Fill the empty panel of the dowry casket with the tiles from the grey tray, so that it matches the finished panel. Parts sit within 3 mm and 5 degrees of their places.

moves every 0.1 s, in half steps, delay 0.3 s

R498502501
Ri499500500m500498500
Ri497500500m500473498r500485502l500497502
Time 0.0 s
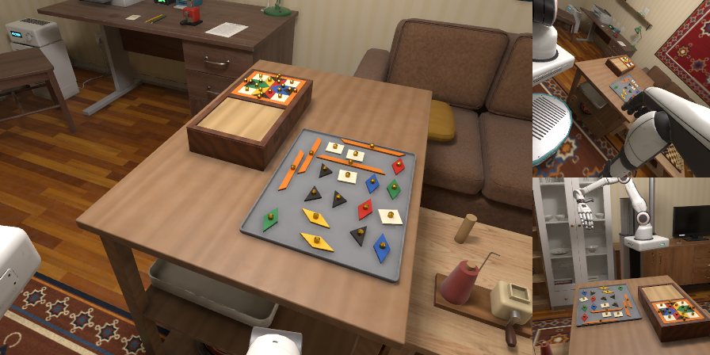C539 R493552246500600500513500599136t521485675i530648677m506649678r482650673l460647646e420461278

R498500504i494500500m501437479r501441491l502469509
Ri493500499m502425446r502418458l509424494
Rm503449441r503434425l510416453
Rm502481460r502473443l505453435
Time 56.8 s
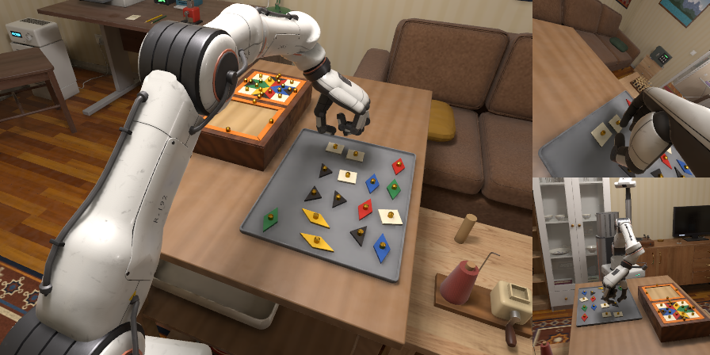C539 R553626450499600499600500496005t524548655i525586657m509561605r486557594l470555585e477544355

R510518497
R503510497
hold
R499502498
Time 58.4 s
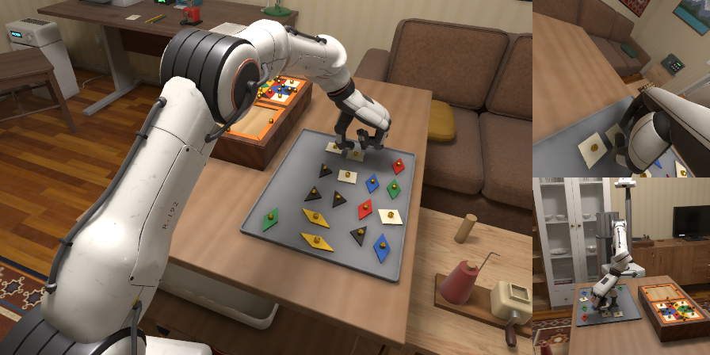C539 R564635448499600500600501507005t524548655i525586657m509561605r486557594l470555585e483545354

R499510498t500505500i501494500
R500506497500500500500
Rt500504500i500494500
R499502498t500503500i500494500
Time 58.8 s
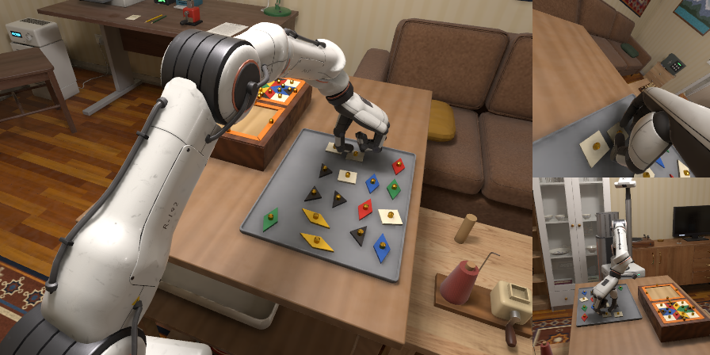C539 R563637448500600500600500508004t525548655i525585657m509561605r486557594l470555585e483546354

Rt500499500i500498500
Rt500500498i500498498m499501499r500500499l500500499
Rt500501498m500501497r500500497l500501497
Rt500503499i500497499m500500497r500501496
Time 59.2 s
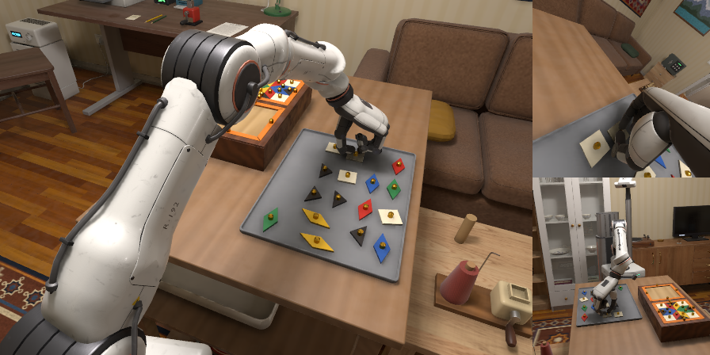C539 R564638448500600500600500508000t524553656i526579658m509561605r486557594l470555585e483546354

R499498498m500500497l501501498
R499486498l501500498
R497472500r500500499
R490452503
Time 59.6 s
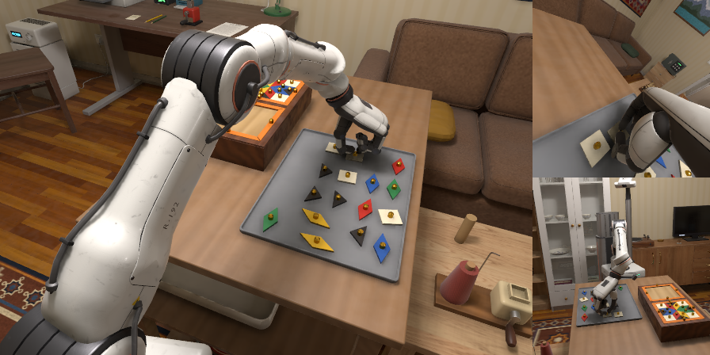C539 R564638448500600500600500508000t524552655i526579657m509562602r486558590l469556582e483546354

R476440509
R454434517
R434440527
R419450534500502500500
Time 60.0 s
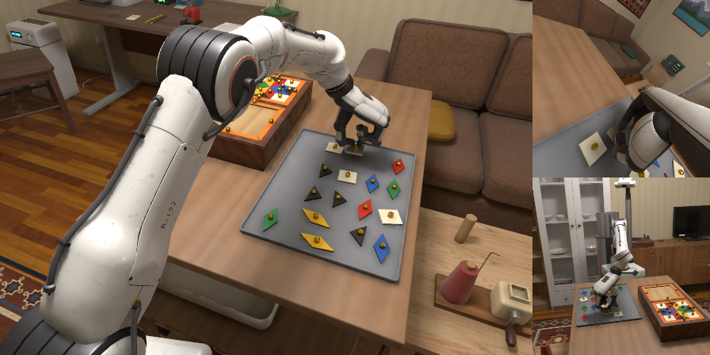C539 R562631449500600500600500508000t524552655i526578658m509562601r486558589l470556580e482544353

R413462536
R412472538
R410474539498502501500
R407480539
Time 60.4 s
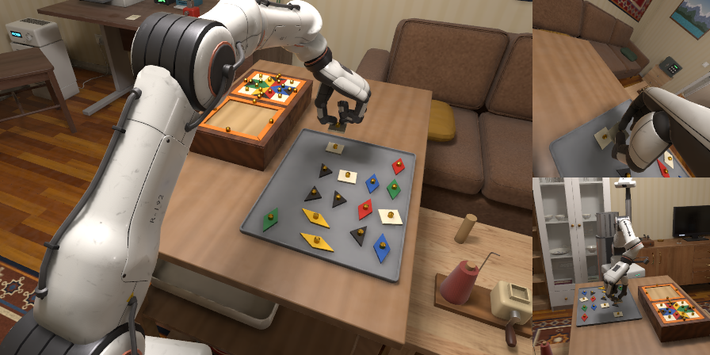C539 R547618455500600501600500507000t524552655i526578658m509562601r486558589l470556580e475541353

R406486540500502500500
R406492540
R409496537498502501500
R419500531498502501500
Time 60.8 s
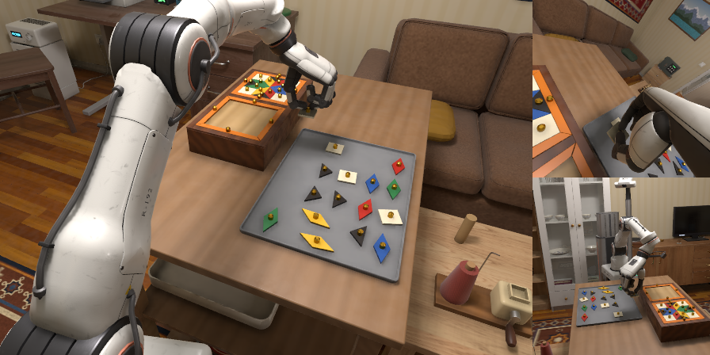C539 R527613464500600500600500506000t524552655i526578658m509562601r486558589l470556580e468542357

R432506528
R451510520
R471514512
R485512504
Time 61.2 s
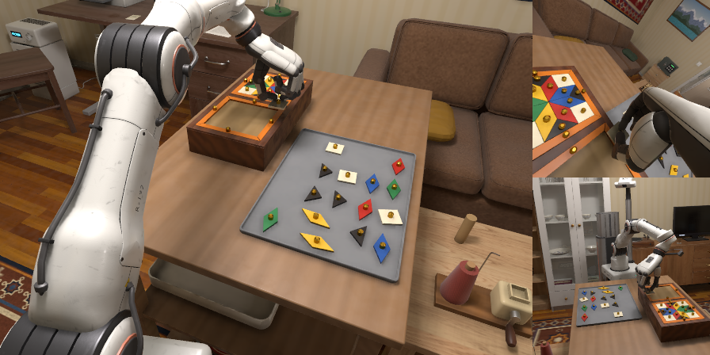C539 R508612471501600500600499504000t524552655i526578658m509562601r486558589l470556580e460546362

R496508498
R500504497
hold
hold
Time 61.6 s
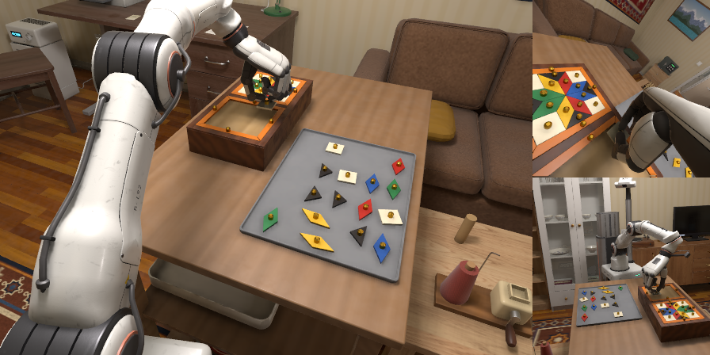C539 R502614474500600500600500504000t524552655i526578658m509562601r486558589l470556580e457549365

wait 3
R502500496
hold
R503500497
hold
R500502497
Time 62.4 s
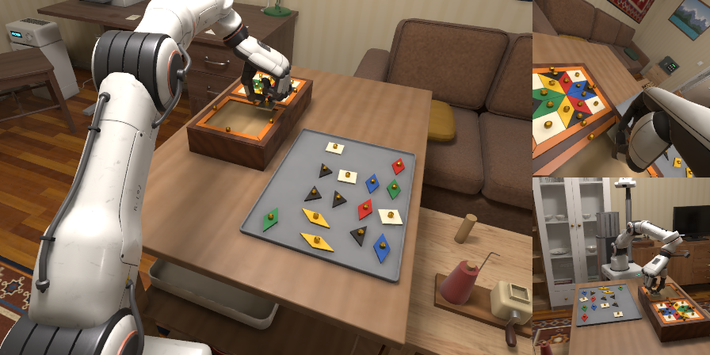C539 R502615474500600500600500504000t524552655i526578658m509562601r486558589l470556580e457549365

R500502497500502500500
R500510497501504502500
R502518499501506502500
R502520499501506502500
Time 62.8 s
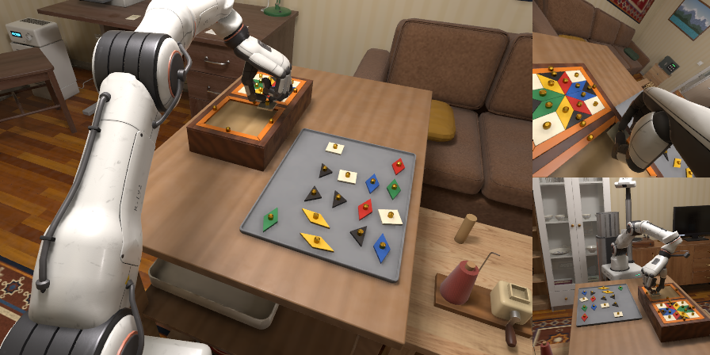C539 R503615474500600500600500504000t524552655i526578658m509562601r486558589l470556580e457549365

R500518497
R500516497
R502512499
R503508497
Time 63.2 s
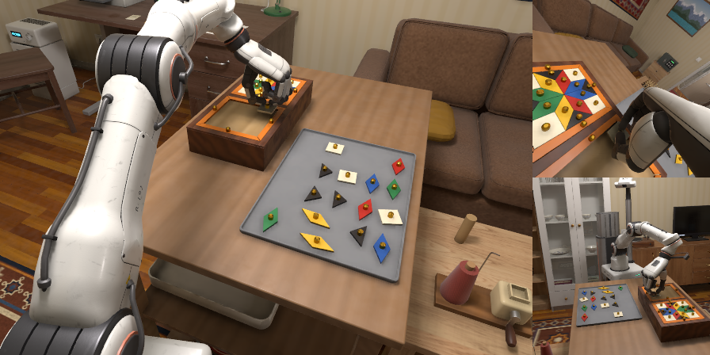C539 R503617474499600500600501501000t524552655i526578658m509562601r486558589l470556580e458551366

R504506499
R506502500
R506502500t501502499i501498499m500500499
Rt500501500i500499500m500500499
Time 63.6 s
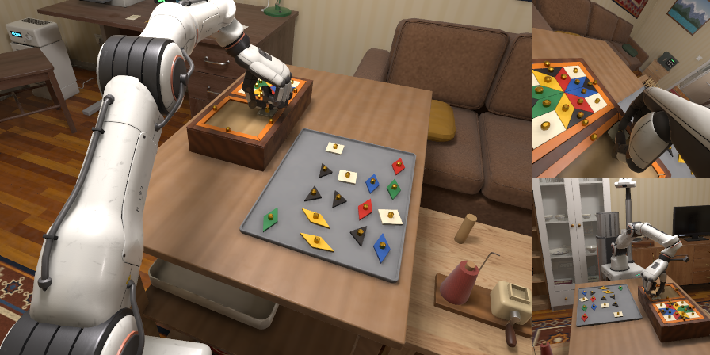C539 R503620474499600500600501500000t524552655i526578658m509562601r486558589l470556580e458551366

Rt500499500i500501500m500500501
Ri500502500m500500501
Rt500498500i500503500
Rt500497500i499503500
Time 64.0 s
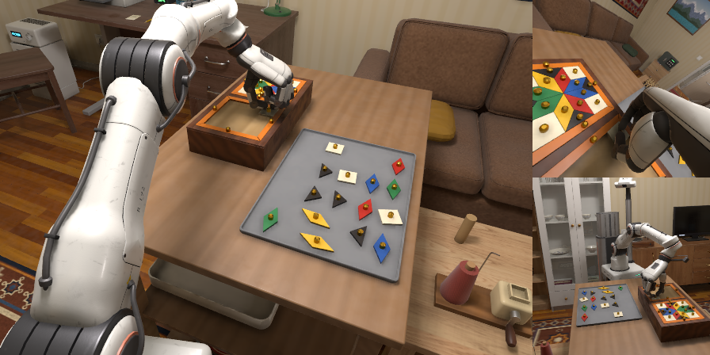C539 R504620474499600500600501500000t524551655i526578658m509562600r486558589l470556580e458552367

Rt500495500i499507500r500500501l500500501
Rt500497499i499505499m500500502r500500503l500500502
Rt500500499m500500503l500500502
Rr500500503l500500502
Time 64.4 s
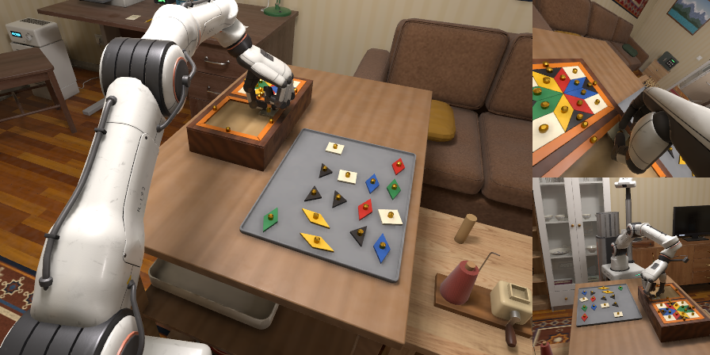C539 R504620474499600500600501500002t524549655i526582658m509562601r486558589l470556580e458552367

Rm499500503l501500502
hold
Ri500499500l501499501
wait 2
R502490496
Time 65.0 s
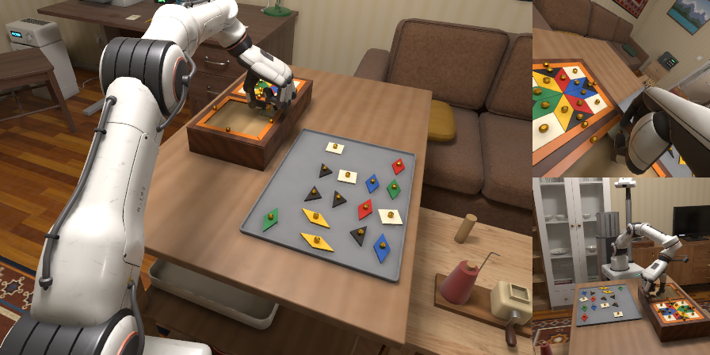C539 R504620475499600500600501500005t524547654i525586657m509562605r486557593l470555584e458552367

R506476495
R522466489502496499500
R541466481500494500500
R565478472500490500500
R583496465500488500500
R590510461500486500500i500499499
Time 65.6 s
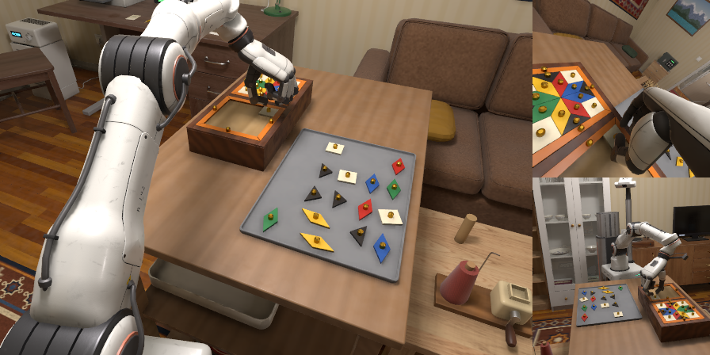C539 R506616474499600501600501501005t524547654i525586657m509562605r486557593l470555584e459550365

R587518464500486500500i501499499
R587524464502486499500
R584532463502486499500
R580540464502486499500
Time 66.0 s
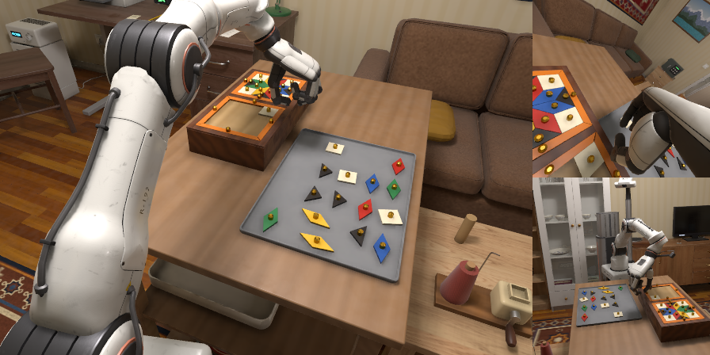C539 R523614467499600500599501510005t524548654i525586657m509562605r486557593l470555584e466544359

R575550468502486499500
R558554475502488499500i499500500
R540554482500490497500
R519548489500492497500
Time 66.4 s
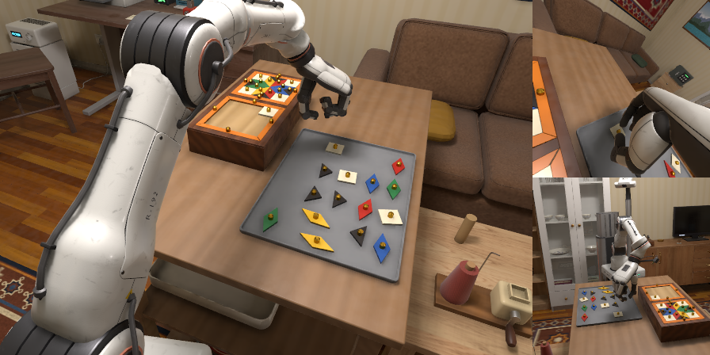C539 R541620460499600500598501521005t524547654i526586656m508562605r486557593l470555584e473541354

R508536494502494499500
R500522497
R499512498
hold
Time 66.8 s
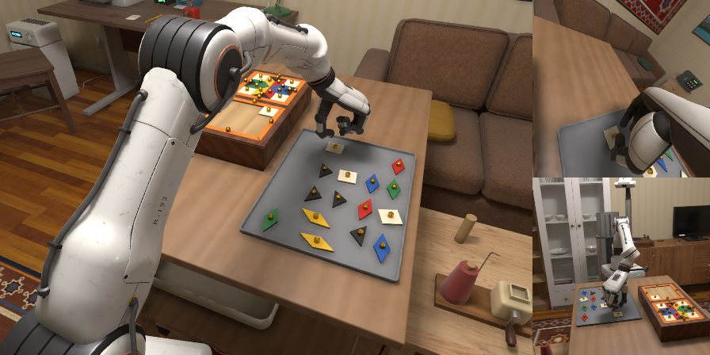C539 R551631457499600499596501529005t524548654i525586656m508562605r486557593l470555584e478541353

hold
hold
hold
hold
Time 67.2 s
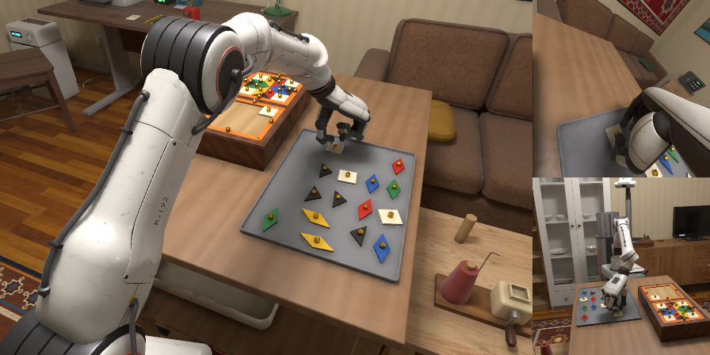C539 R551635457500600500595500530005t524548654i525586656m508562605r486557593l470555584e478542353

R497500500i501500500
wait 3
R499506498i499500500
R499512498
R499516498
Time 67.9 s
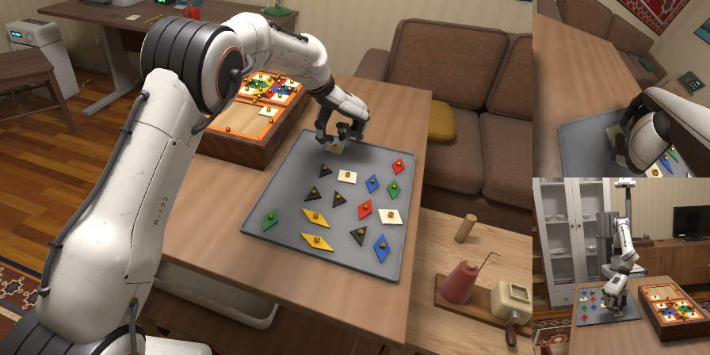C539 R551634457500600500595500530005t524548654i526586656m508562605r486557593l470555584e478542353

R499514498t500502500i500498500
R499510498t500505500i500495500
R500506497
Rt500504500i500495500
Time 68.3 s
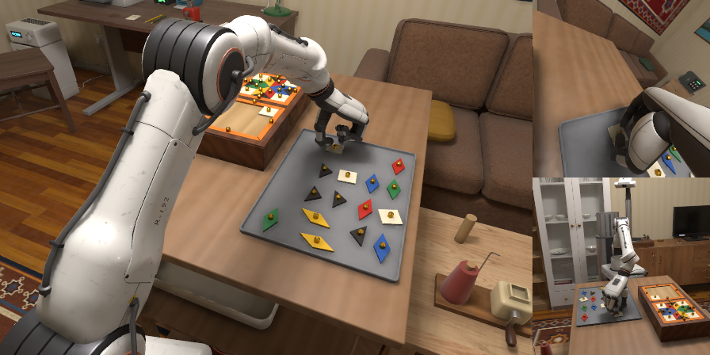C539 R551637457500600500595500530005t524548654i526586656m508562605r486557593l470555584e478542353

Ri500495500
Rt500503500i500495500
Rt500498500i500499499
Rt500500499i500498498m500500499r500500499l500501499
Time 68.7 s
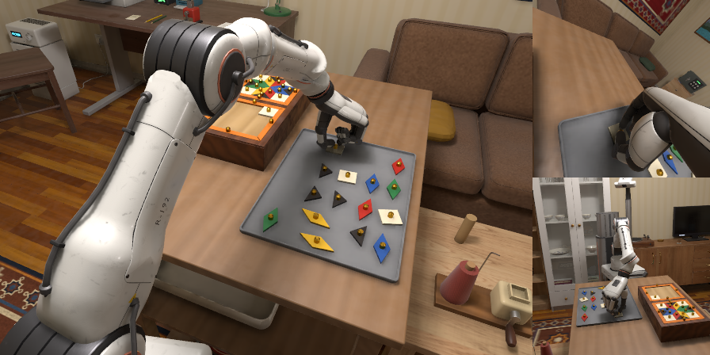C539 R551638457500600500595500530000t524553654i526581657m508562605r486557593l470555584e478543354

Rm500500497r500500497l500501498
R499498498t500502499i500498499m500500496l500501497
R499488498r500500497
R497472500i500498500m500500498
R493450501l501500499
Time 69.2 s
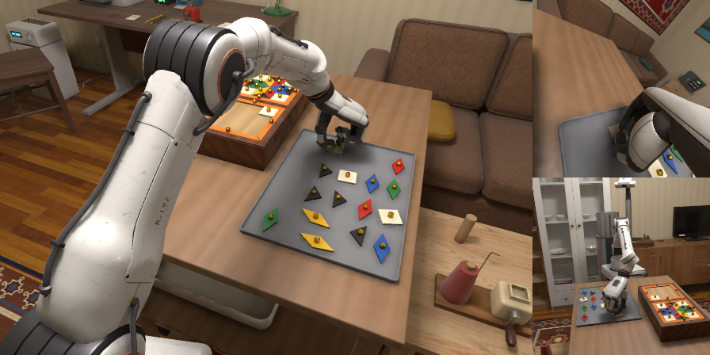C539 R551638457500600500595500530000t524552654i526579656m509562604r486557592l470556583e478543354

R487432503m500500499
R468422511
R444422521
R425440529
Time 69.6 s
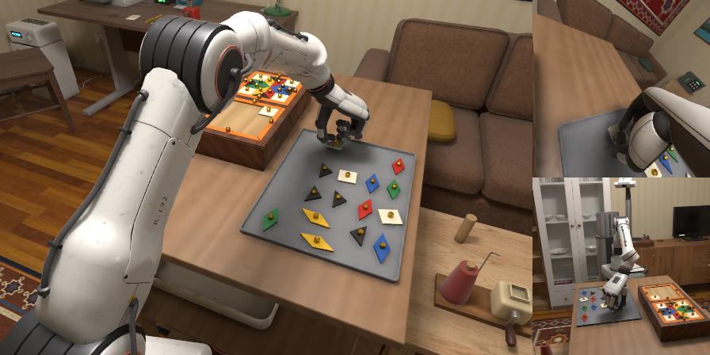C539 R550632457500600500595500530000t524552654i526579657m509562600r486557589l470556581e477541352

R413454534
R406472534
R402480535
R400490537
